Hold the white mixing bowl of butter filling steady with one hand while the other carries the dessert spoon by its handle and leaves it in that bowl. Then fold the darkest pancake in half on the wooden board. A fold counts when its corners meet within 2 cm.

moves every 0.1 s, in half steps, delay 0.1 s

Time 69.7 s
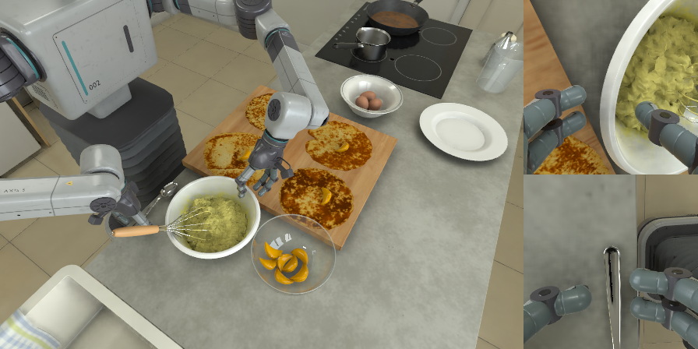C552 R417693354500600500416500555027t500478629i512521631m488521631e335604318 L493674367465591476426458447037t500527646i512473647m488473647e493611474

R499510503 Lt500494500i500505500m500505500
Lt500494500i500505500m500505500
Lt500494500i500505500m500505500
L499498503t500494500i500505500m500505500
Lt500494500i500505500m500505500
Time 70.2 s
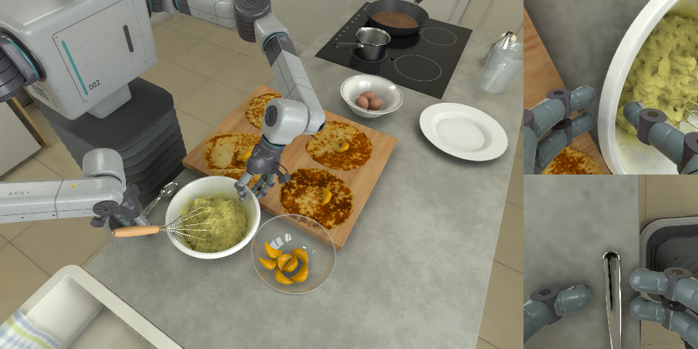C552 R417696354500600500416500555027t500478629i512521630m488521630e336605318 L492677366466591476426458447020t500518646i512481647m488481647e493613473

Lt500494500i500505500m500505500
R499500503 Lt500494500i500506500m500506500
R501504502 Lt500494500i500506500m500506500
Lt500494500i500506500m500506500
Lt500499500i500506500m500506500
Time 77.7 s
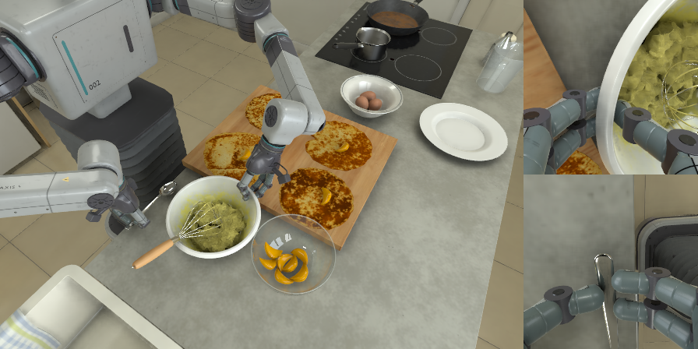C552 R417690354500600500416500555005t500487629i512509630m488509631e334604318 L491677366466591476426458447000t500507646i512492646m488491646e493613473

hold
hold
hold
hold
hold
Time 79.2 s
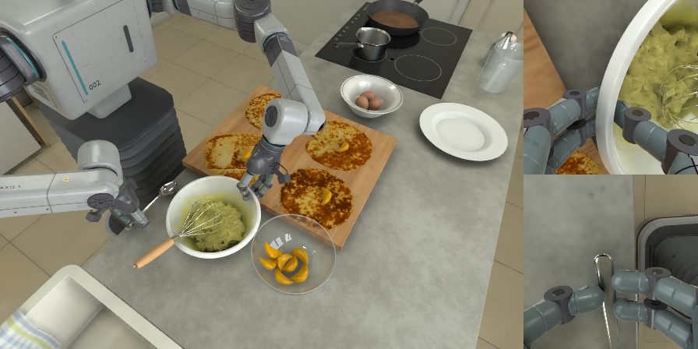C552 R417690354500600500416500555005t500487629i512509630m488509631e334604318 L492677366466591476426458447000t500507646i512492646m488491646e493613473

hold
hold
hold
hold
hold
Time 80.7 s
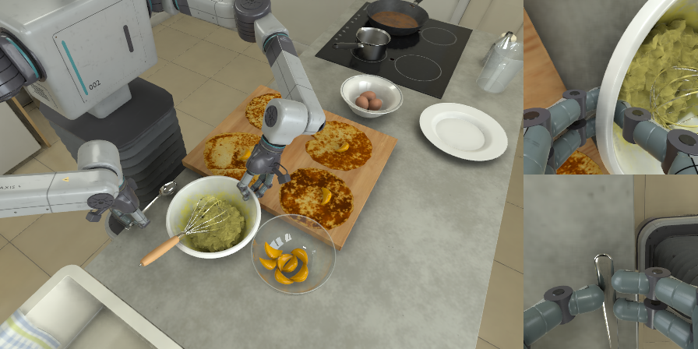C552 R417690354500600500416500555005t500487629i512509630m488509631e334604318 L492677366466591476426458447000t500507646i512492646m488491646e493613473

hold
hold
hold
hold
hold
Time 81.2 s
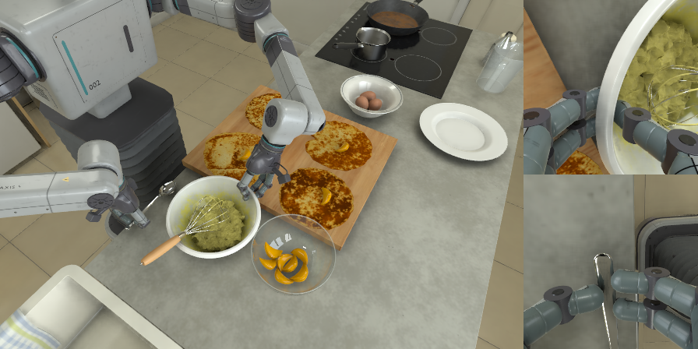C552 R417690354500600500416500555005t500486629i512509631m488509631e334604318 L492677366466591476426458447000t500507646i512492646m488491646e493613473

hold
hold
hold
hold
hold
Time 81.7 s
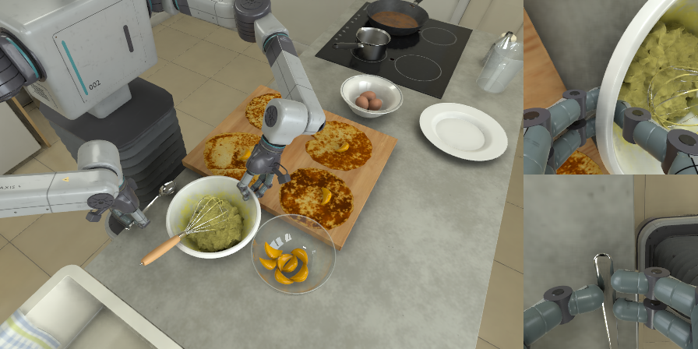C552 R417690354500600500416500555005t500486629i512509631m488509631e334604318 L492677366466591476426458447000t500507646i512492646m488491646e493613473

hold
hold
Li500505498m500507497
hold
hold
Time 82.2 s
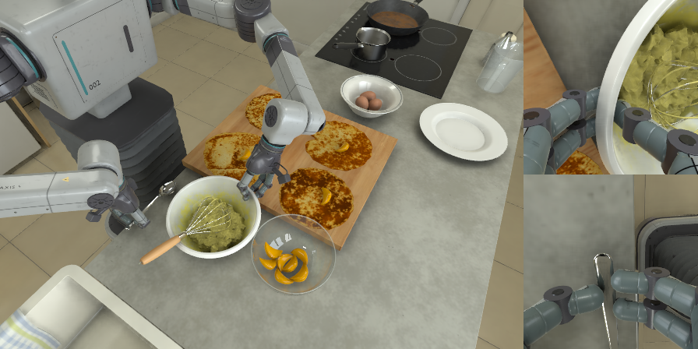C552 R417690354500600500416500555005t500486629i512509631m488509631e334604318 L492677366466591476426458447000t500507646i512491646m488491646e493613473

hold
hold
hold
hold
hold
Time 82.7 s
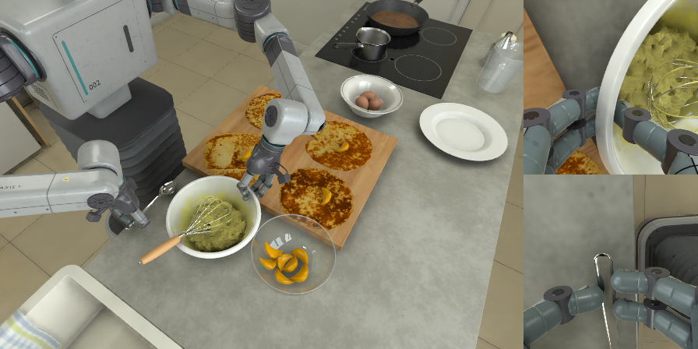C552 R417690354500600500416500555005t500486629i512509631m488509631e334604318 L491677366466591476426458447000t500507646i512491646m488491646e493613473

hold
hold
hold
hold
hold
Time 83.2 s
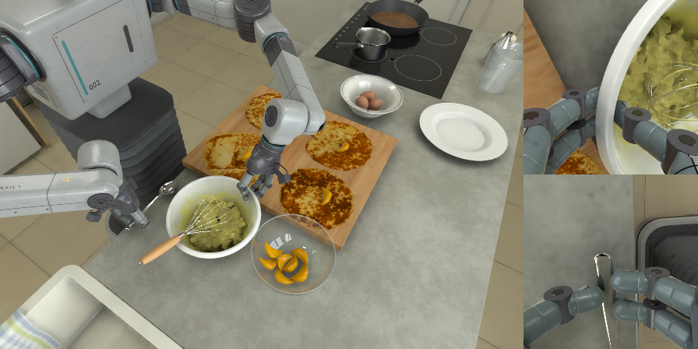C552 R417690354500600500416500555005t500486629i512509631m488509631e334604318 L491677366466591476426458447000t500507646i512491646m488491646e493613473

hold
hold
hold
hold
hold
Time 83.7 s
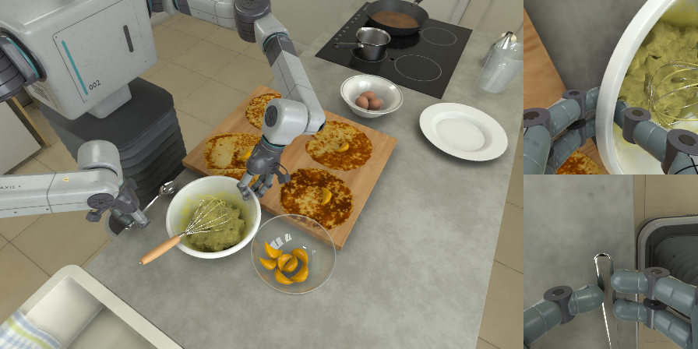C552 R417690354500600500416500555005t500486629i512509631m488509631e334604318 L492677366466591476426458447000t500507646i512491646m488491646e493613473

R501486502500502500500
R501472504500504500500
R505452507500508500500
R507436506500510500500
R509424507500512500500
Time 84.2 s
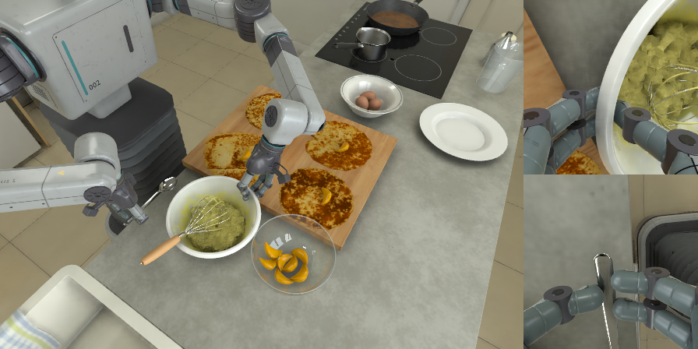C552 R418683354500600500419500558005t500486629i512508631m488509631e334603318 L491677366466591476426458447000t500507646i512491646m488491646e493613473

R509416507501514502500
R512414508501516502500
R514414510501518502500e519466504
R518430514499524503500e530468501
R523446517500530504500e539470500
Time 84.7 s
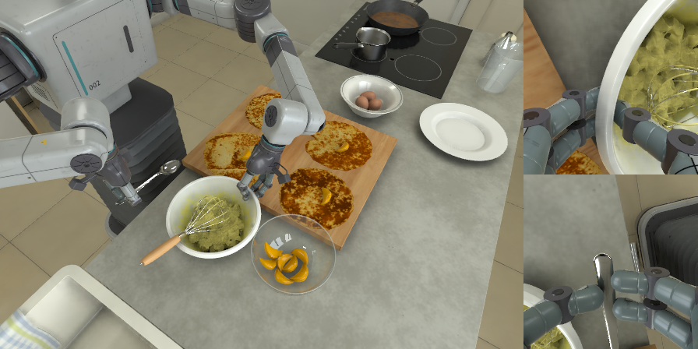C552 R421662356499600500428499569005t500486629i512508631m488509631e335598319 L491677366466591476426458447000t500507646i512491646m488491646e493613473

R523468517500534504500
R525488516500536504500
R525498516500536504500
R526500518501536504500
R526498518499536503500
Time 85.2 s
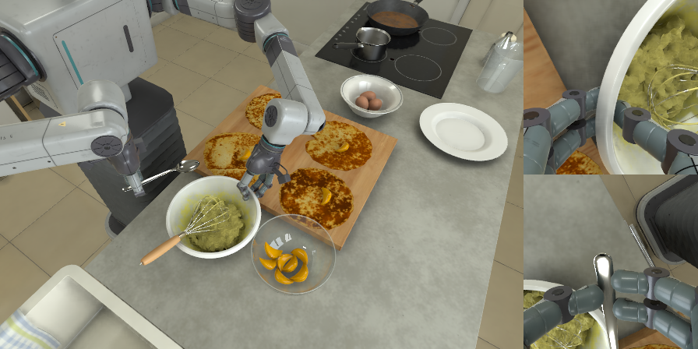C552 R427657360495600501453497588005t500486629i512508631m488509631e345592319 L492677366466591476426458447000t500507646i512491646m488491646e493613473

R525498516499536503500
R526498518499536503500
R524500519499536503500
R526498518497536503500e541486508
R525498516497534503500e540486508
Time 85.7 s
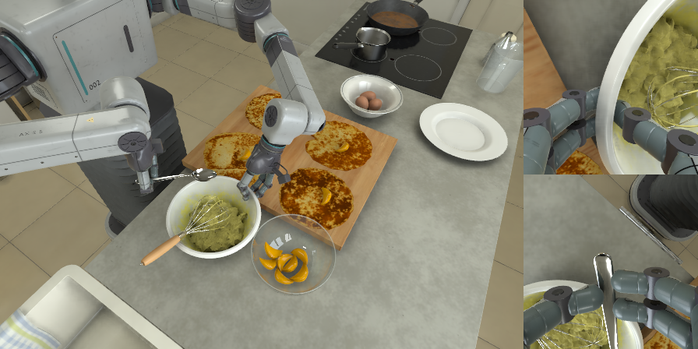C552 R434658364492600502485497599005t500486629i512508631m488509631e355590320 L492677366466591476426458447000t500507646i512491646m488491646e493613473

R525498516497534503500e540486510
R523498517500534504500
R525498516499536503500
R523498517497534503500
R521498516497528503500
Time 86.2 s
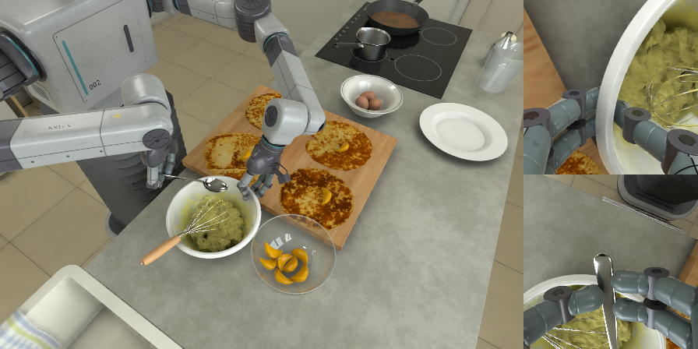C552 R441658367489599503517499599005t500486629i512508631m488509631e364586322 L492677366466591476426458447000t500507646i512491646m488491646e493613473

R518498513497524503500
R512498510499518503500
R507498508498512501500
hold
hold
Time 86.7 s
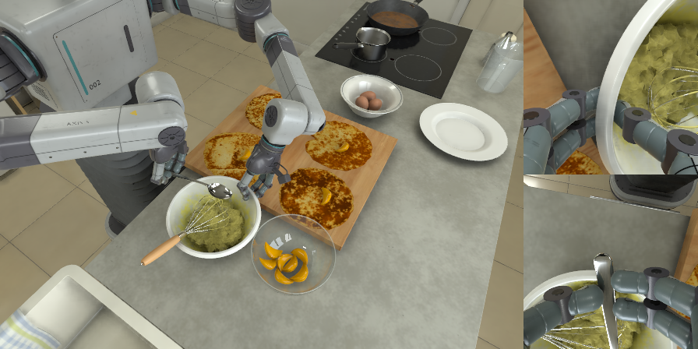C552 R445658369487599503534501594005t500486629i512508631m488509631e370585324 L492677366466591476426458447000t500507646i512491646m488491646e493613473

R499496503
hold
hold
hold
hold
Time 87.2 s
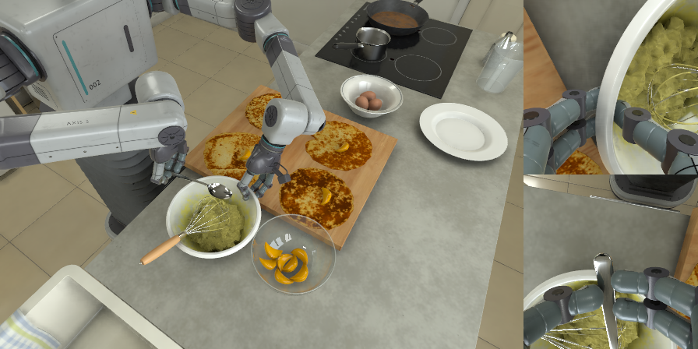C552 R445658369487599503534501594005t500486629i512508631m488509631e370585324 L492677366466591476426458447000t500507646i512491646m488491646e493613473

hold
hold
hold
hold
hold
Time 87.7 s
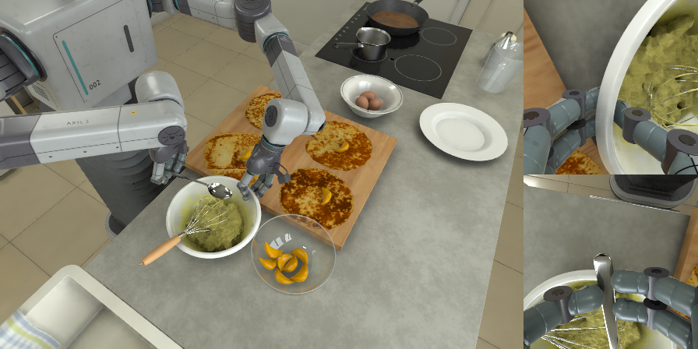C552 R445658369487599503533501594005t500486629i512508631m488509631e370585324 L492677366466591476426458447000t500507646i512491646m488491646e493613473

hold
hold
hold
hold
hold
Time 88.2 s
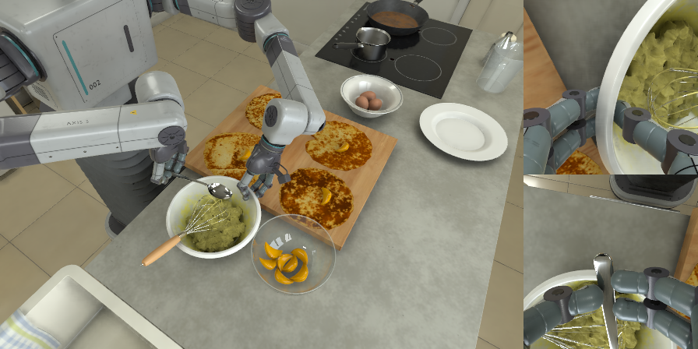C552 R445658369487599503533501594005t500486629i512508631m488509631e370585324 L492677366466591476426458447000t500507646i512491646m488491646e493613473

hold
hold
hold
hold
Rt500503499i500497499
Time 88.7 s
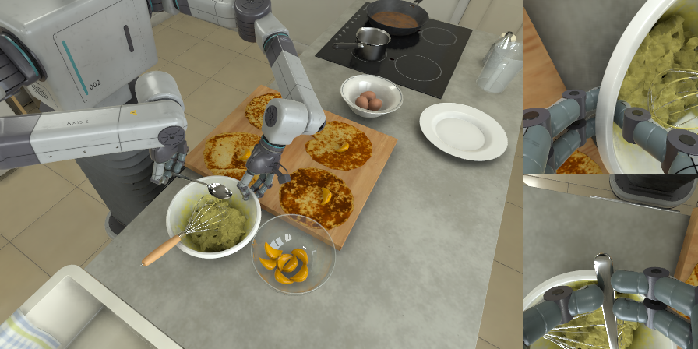C552 R445658369487599503533501594005t500486629i512508631m488509631e370585324 L492677366466591476426458447000t500507646i512491646m488491646e493613473

hold
hold
hold
hold
Rt500504498m500497499
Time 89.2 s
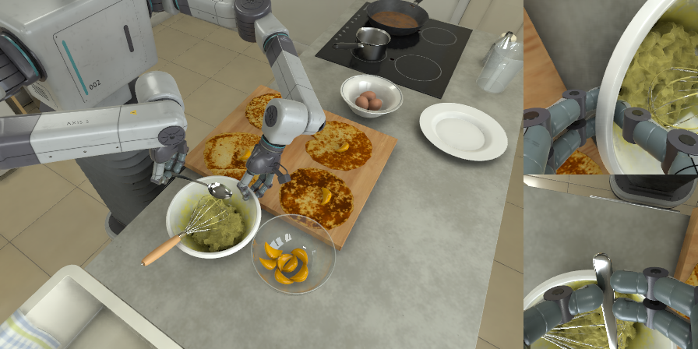C552 R445658369487599503533501594005t500486630i512508630m488508630e370585324 L492677366466591476426458447000t500507646i512491646m488491646e493613473

hold
hold
hold
hold
hold
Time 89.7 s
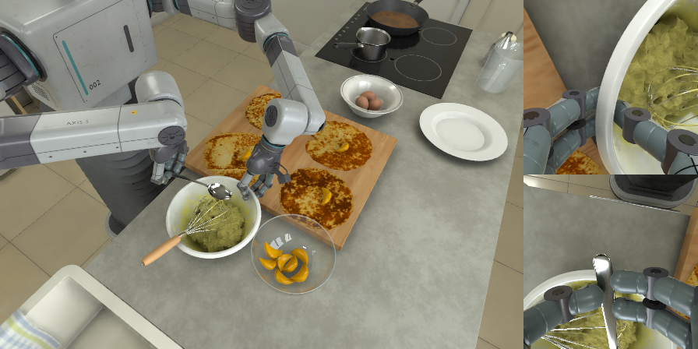C552 R445658369487599503533501594005t500486630i512508631m488508631e370585324 L492677366466591476426458447000t500507646i512491646m488491646e493613473

hold
hold
hold
hold
R504504499501498502500
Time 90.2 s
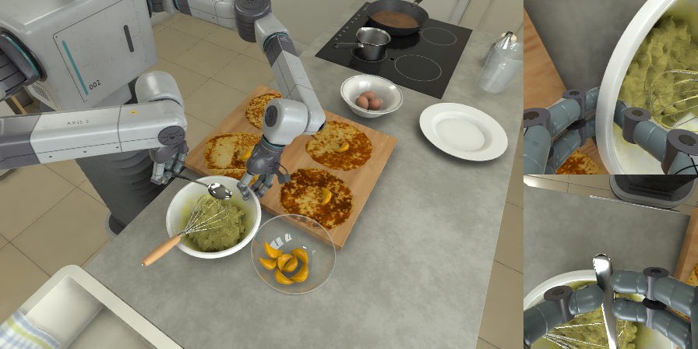C552 R445658369487599503533501594005t500486630i512508631m488508631e370585324 L492677366466591476426458447000t500507646i512491646m488491646e493613473

R507510497500494504500
R513520495501488508500
R518526491502484510500
R520530490502484512500
R520530490502484510500
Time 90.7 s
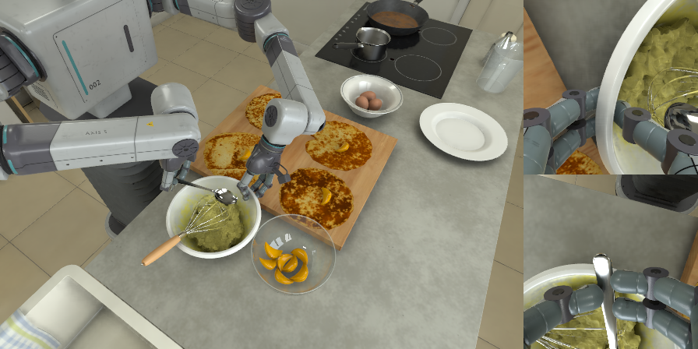C552 R448663367480598503524502597005t500486630i512508631m488508631e375587325 L492677366466591476426458447000t500507646i512491646m488491646e493613473

R517530494501488508500
R513532495500492506500
R508528499
R504522500501498502500i500498499m500498499
R501512502t500501499i500499499m500499500
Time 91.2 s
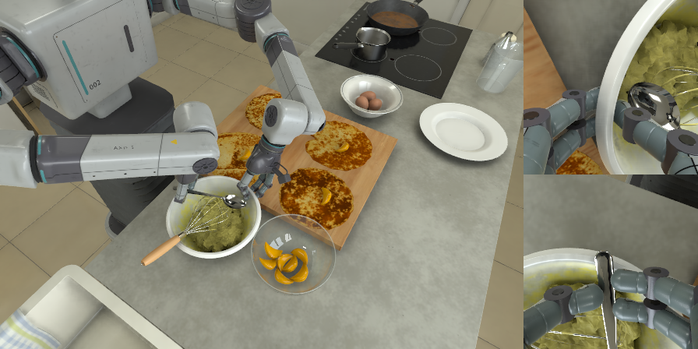C552 R452671365474597502516502599006t500486630i512508632m488509630e383591327 L492677366466591475426458447000t500507646i512491646m488491646e493613473

Rt500499500i500500499m500500501e510500505
Ri500502500m500501500
Rt500497501i500503500m500502500
Rt500497500i500504500m500503500
Rt500493500i500509500m500508500
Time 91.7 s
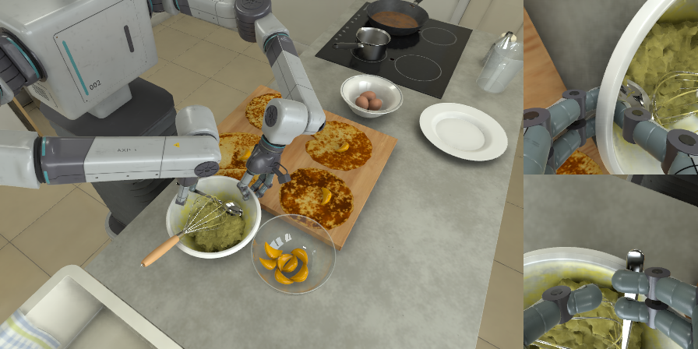C552 R452673365473596503516502599008t500485630i512509631m488510631e384591328 L492677366466591476426458447000t500507646i512491646m488491646e493613473

Rt500492499i500511500m500510499
Rt500495500
Rt500498500m500505500
hold
hold
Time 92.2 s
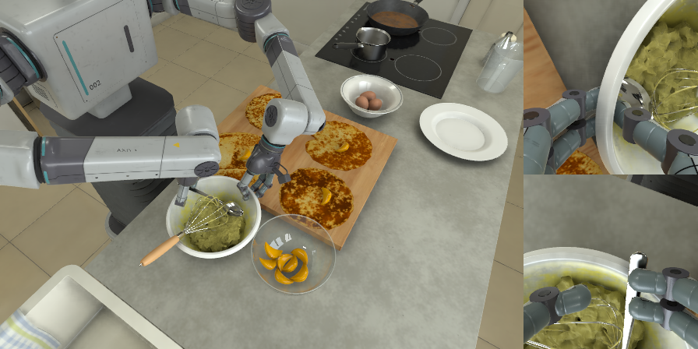C552 R452673365473596503516502599026t500477630i512521631m488520630e384591328 L492677366466591476426458447000t500507646i512491646m488491646e493613473

hold
hold
hold
hold
R498486501
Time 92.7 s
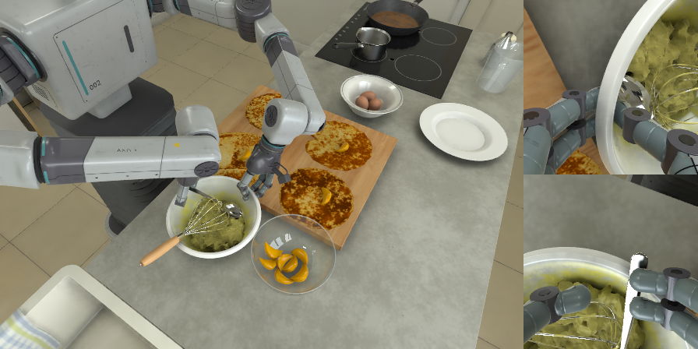C552 R452673365473596503516502599027t500477630i512521631m488521631e384591328 L492677366466591476426458447000t500507646i512491646m488491646e493613473

R498472501 Lt500493497i500504499m500506498
R499452503 Lt500498499i500501500m500502499
R496440501t500498500i500502500m500502500 Lt500501500i500499500m500499500
R487430499499500498500t500493500i500508500m500508500 Lt500501500i500499500m500499500
R470426494500498494500t500488502i500513503m500513503 Lt500502500i500498500m500498500
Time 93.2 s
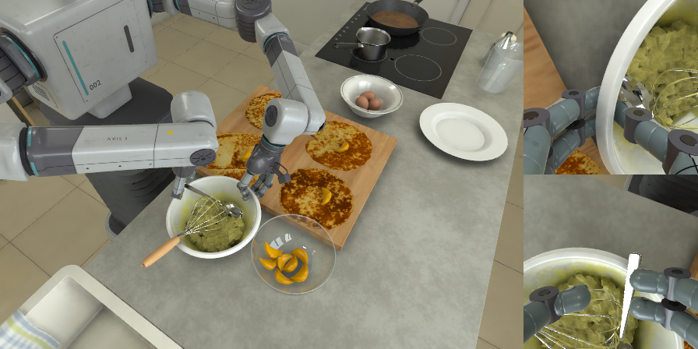C552 R451663365474596503516502599029t500476630i512522631m488522631e382588328 L492677366466591476426458447001t500509646i512490647m488490647e493613473

R450426487500496489500t500486507i500516510m500517510 Lt500502500i500497500m500497500
R433430483499496487500t500486513i500512512m500512512 Lt500507500i500494500m500494500
R426432481499496485500e403484481 Lt500512499i500489500m500489500
R424432480498494484500i500505506m500505506 Lt500515499i500485500m500485500
R424432480498494484500i500503503m500503503 Lt500515499i500485500m500485500
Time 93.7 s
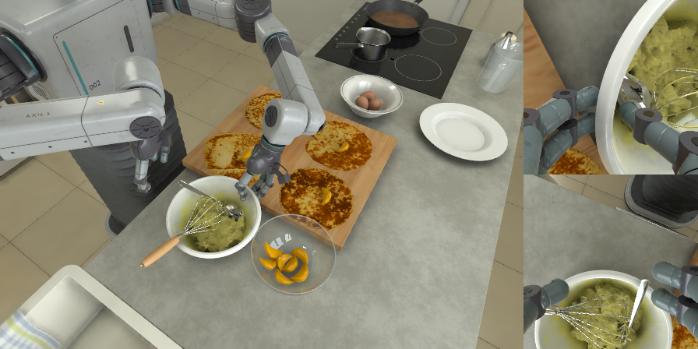C552 R437644360485599501513500599065t500458643i512540643m488540643e362583323 L491677366466591476426458447018t500518646i512482647m488482647e493613473

R428436480499496485500 L501494504i500491500m500491500
R436440484498496488500 L505484507t500505500
R446452488498496490500t500499500 L511472511
R460462492499496492500 L516456515
R473476495 L520444518500498500500
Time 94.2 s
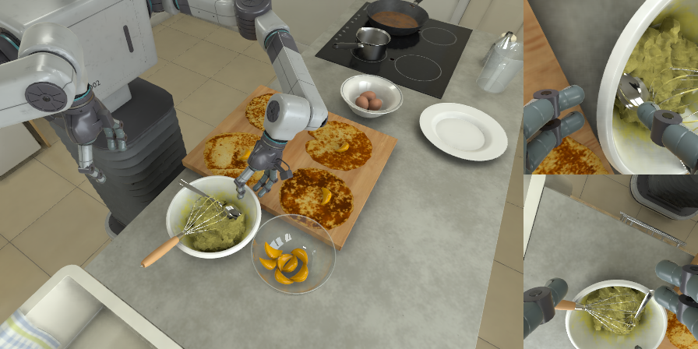C552 R420630355499600500509500600069t500457644i512543645m488543645e337587321 L493673367466591476426458447042t500530645i512471647m488471647e493612474

R487486499 L524438519504492500500
R496492501500500500500 L522448517509482501500
R499496503 L520460514513474501500
L518472513516468502500
L514478510516466502500
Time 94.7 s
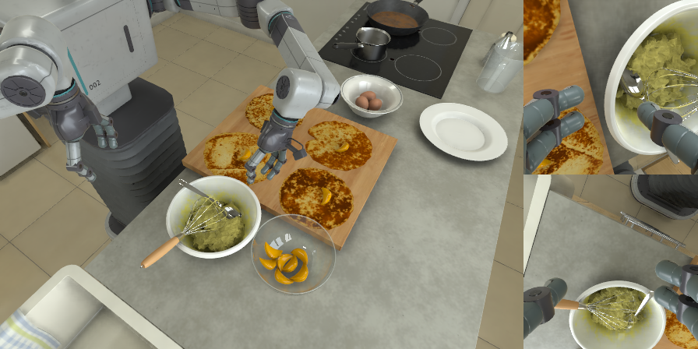C552 R418628355500600500508500600070t500456644i512543645m488543645e332588321 L499661371468592477435462434042t500530645i512471647m488471647e494605476

L516480509515466501500
L517480511515466501500e492478490
L515480511515464501500
L514480510515464501500
L516478509515464501500
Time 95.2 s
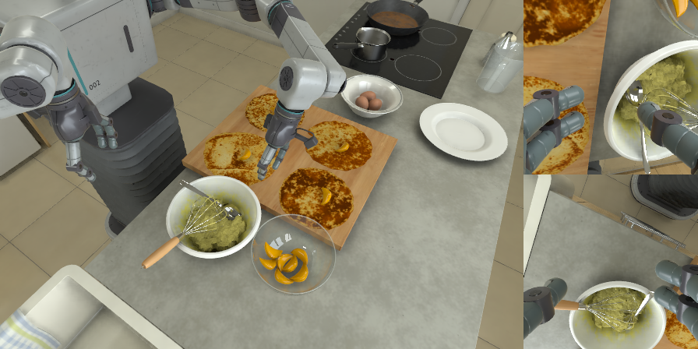C552 R418628355500600500508500600070t500456644i512543645m488543645e332588321 L503656373474595481461472412042t500530645i512471647m488471647e493600475

L516480509513466501500
L517480511513464499500
L515484511513464499500
L514486510513466499500
L514490510512466498500
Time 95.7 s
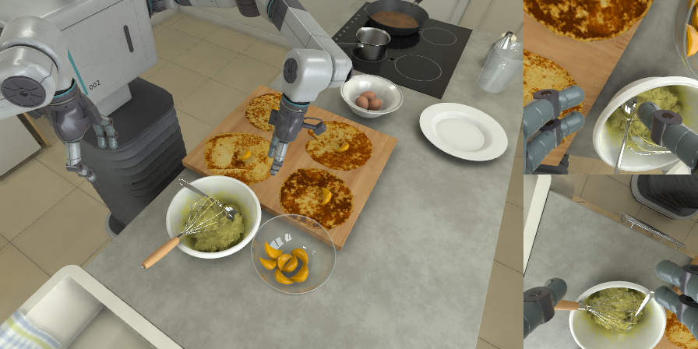C552 R418628355500600500508500600070t500456644i512543645m488543645e332588321 L508652375479597485491483402042t500530645i512471647m488471647e491596474

L514494510512464498500
L515498511512464498500
L517500511512464498500
L516502509512464498500
L514504510509462496500
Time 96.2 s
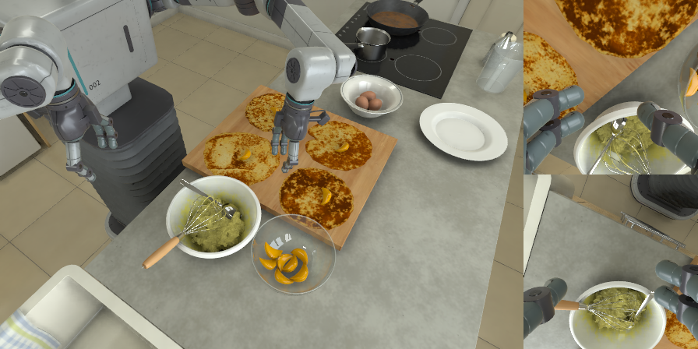C552 R418628355500600500508500600070t500456644i512543645m488543645e332588321 L513652376485598490523494403042t500530645i512471647m488471647e490594472

L514502510509462496500
L517500511509464496500
L515504511509464496500
L515504511509464495500
L514502510509464495500
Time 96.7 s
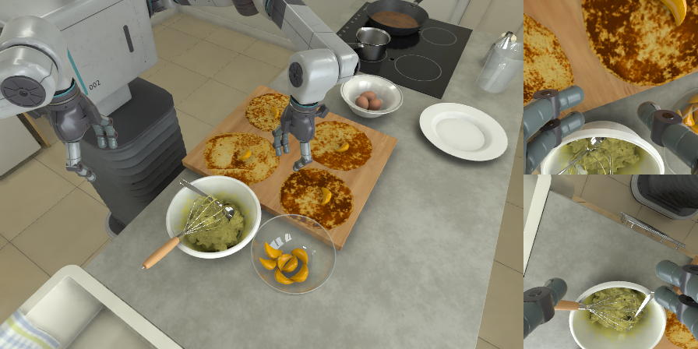C552 R418628355500600500508500600070t500456644i512543645m488543645e332588321 L517654378490599495555501416042t500530645i512471647m488471647e489593470

L514502510507464495500
L514504510507464495500
L517502511506464493500
L514502510506466493500
L512502508505472496500
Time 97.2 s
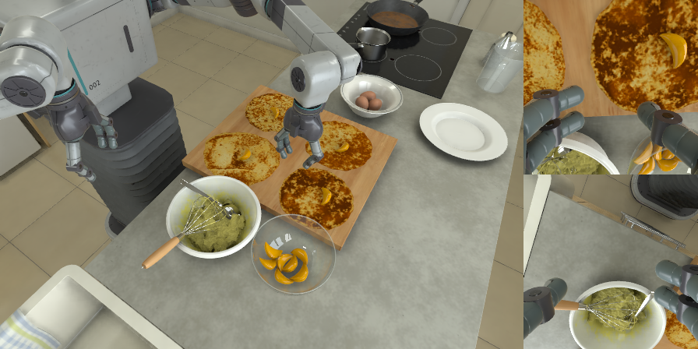C552 R418628354500600500508500600070t500456644i512543645m488543645e332588321 L522655380496600499579503439042t500530645i512471647m488471647e488593468

L507500508503480497500
L505500507501486497500
hold
hold
hold
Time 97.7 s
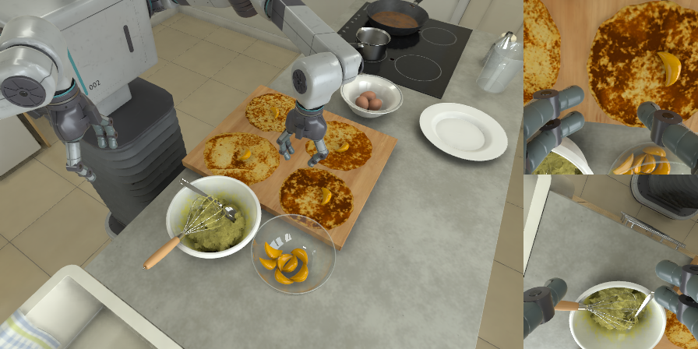C552 R418628355500600500508500600070t500456644i512543645m488543645e332588321 L524656381498600501587502451042t500530645i512471647m488471647e487593467

hold
hold
hold
hold
hold
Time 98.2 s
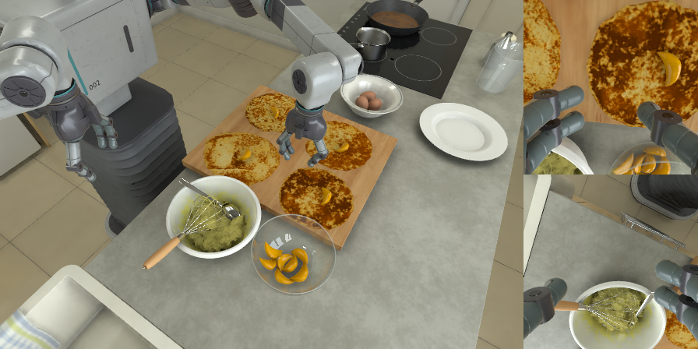C552 R418628354500600500508500600070t500456644i512543645m488543645e332588321 L523656381498600501587502451042t500530645i512471647m488471647e487593467

hold
hold
hold
hold
hold
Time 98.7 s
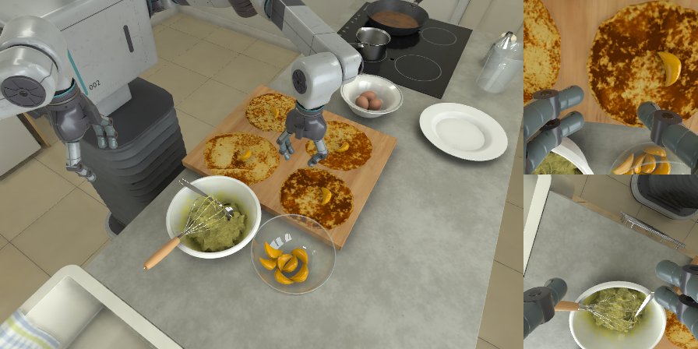C552 R418628354500600500508500600070t500456644i512543645m488543645e332588321 L523656381498600501587502451042t500530645i512471647m488471647e487593467

hold
hold
hold
hold
hold
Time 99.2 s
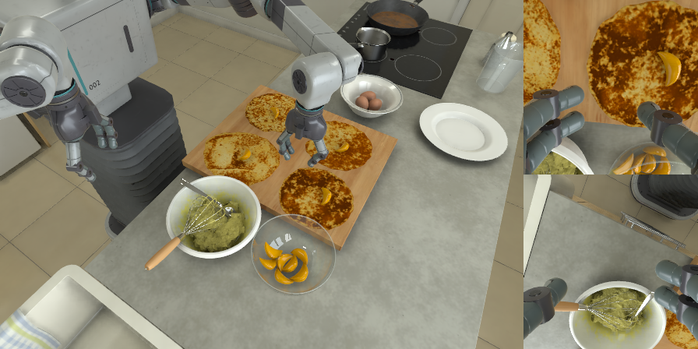C552 R418628355500600500508500600070t500456644i512543645m488543645e332588321 L523656381498600501587502451042t500530645i512471647m488471647e487593467

hold
hold
hold
hold
hold
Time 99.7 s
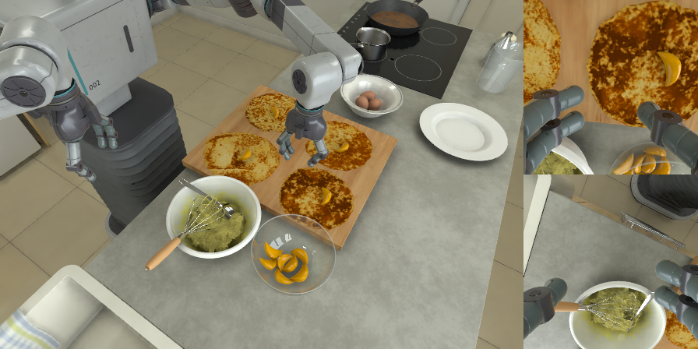C552 R418628355500600500508500600070t500456644i512543645m488543645e332588321 L523656381498600501587502451042t500530645i512471647m488471647e487593467

hold
hold
hold
hold
hold
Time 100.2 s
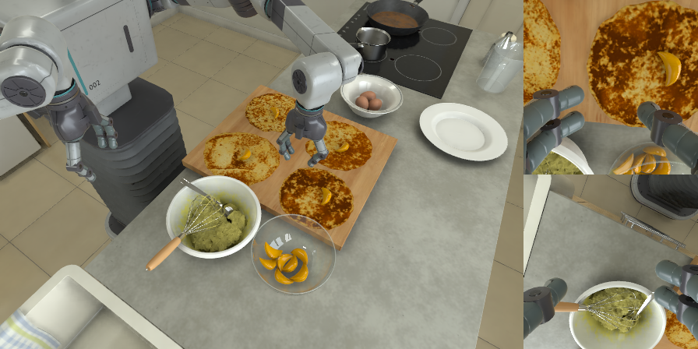C552 R418628355500600500508500600070t500456644i512543645m488543645e332588321 L523656381498600501587502451042t500530645i512471647m488471647e487593467

hold
hold
hold
hold
hold
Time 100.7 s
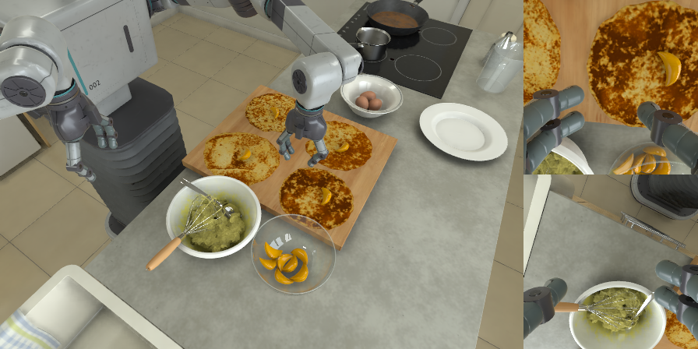C552 R418628355500600500508500600070t500456644i512543645m488543645e332588321 L523656381498600501587502451042t500530645i512471647m488471647e487593467

hold
hold
hold
hold
hold
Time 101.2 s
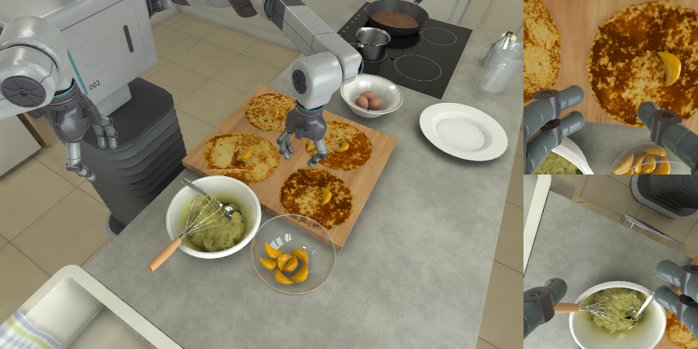C552 R418628355500600500508500600070t500456644i512543645m488543645e332588321 L523656381498600501587502451042t500530645i512471647m488471647e487593467

hold
hold
hold
hold
hold
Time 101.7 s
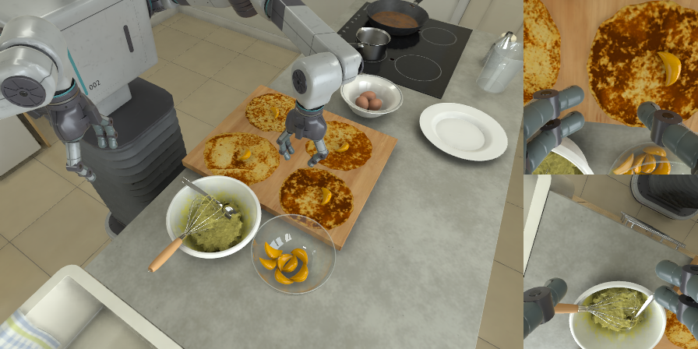C552 R418628355500600500508500600070t500456644i512543645m488543645e332588321 L523656381498600501587502451042t500530645i512471647m488471647e487593467

R501506504e511522494 L500508504e498514490
R501522504e520556486 L500526504e508534493
R503542501e525578482 L501546502503500501500e512554493
R502552499501500502500e525590482 L501556502e520564497
R502546499e526588484 L501546502e524560502
